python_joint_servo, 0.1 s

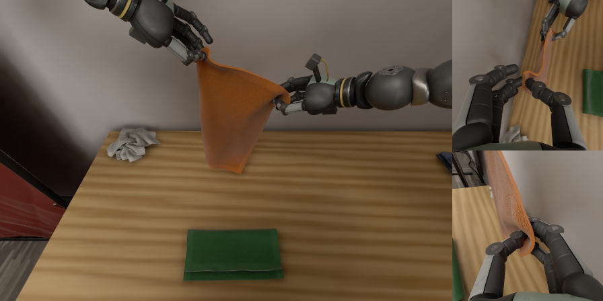R joints 105 71 -97 124 -31 1 168, 583 -137 1134, 56 68 -48, 83 -48 29, 0, tips 0 -6 145, 23 -7 142, 0 12 149, -23 -8 142. L joints 114 47 -82 104 -60 21 164, 586 57 1252, 34 -66 -67, -93 -13 -34, 0, tips 0 5 142, 23 -24 147, 0 -11 148, -23 -24 147. Torso joints 720. Base. Head 0 49. Camera 133 -1 1444, 66 0 -75, 0 -100 0
right.servo_j([1.825, 1.231, -1.700, 2.165, -0.543, 0.023, 2.935])
right.gripper.move(0.000)
right.move_thumb(0.000, -0.006, 0.145)
right.move_index(0.023, -0.007, 0.142)
right.move_middle(0.000, 0.012, 0.149)
right.move_ring(-0.023, -0.008, 0.142)
left.servo_j([1.988, 0.814, -1.422, 1.810, -1.052, 0.359, 2.854])
left.gripper.move(0.000)
left.move_thumb(0.000, 0.005, 0.142)
left.move_index(0.023, -0.024, 0.147)
left.move_middle(0.000, -0.011, 0.148)
left.move_ring(-0.023, -0.024, 0.147)
torso.move(0.720)
base.move(0.000, 0.000, 0.000)
head.move(0.001, 0.850)

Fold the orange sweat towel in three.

right.servo_j([1.921, 1.157, -1.644, 2.047, -0.703, 0.177, 2.906])
right.move_thumb(0.000, 0.015, 0.133)
right.move_index(0.023, -0.009, 0.141)
right.move_middle(0.000, -0.008, 0.140)
right.move_ring(-0.023, -0.009, 0.142)
left.servo_j([1.998, 0.813, -1.430, 1.766, -1.067, 0.367, 2.810])
left.gripper.move(0.001)
left.move_thumb(0.000, -0.009, 0.135)
left.move_index(0.023, -0.025, 0.147)
left.move_middle(0.000, 0.006, 0.141)
head.move(0.001, 0.852)
